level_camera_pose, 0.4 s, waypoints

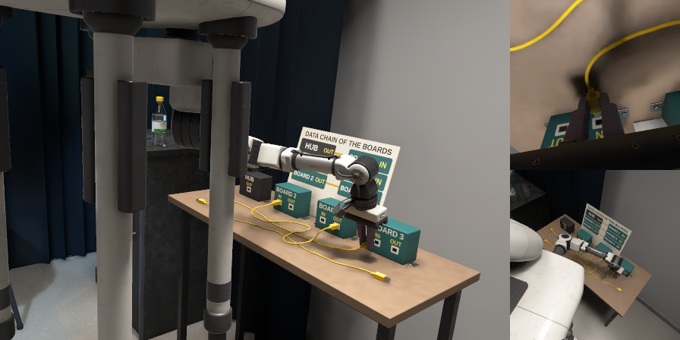R 346 457 1149, 21 96 16, -63 0 78, 16. Camera 499, 2 23 97, 100 -7 0
R587614537521596516437500578016

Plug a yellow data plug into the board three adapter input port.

R589614539521596516438500578000
